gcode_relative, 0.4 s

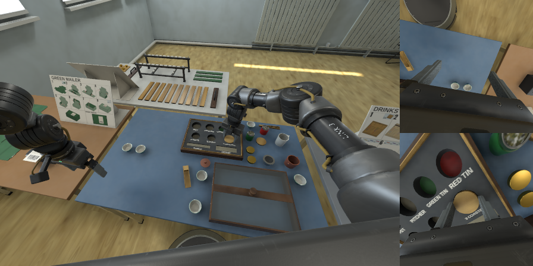R 624 -239 43, 0 0 -100, -65 -76 0, 56. L 400 359 223, 0 0 -100, 31 95 0, 110. Base. Camera 127 -8 695, 65 -7 -76, -11 -99 0

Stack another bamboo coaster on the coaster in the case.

T1 G91 G1 X0.3 Y0.1 Z-0.5 A0.1 B0.5 C0.0 S70.6
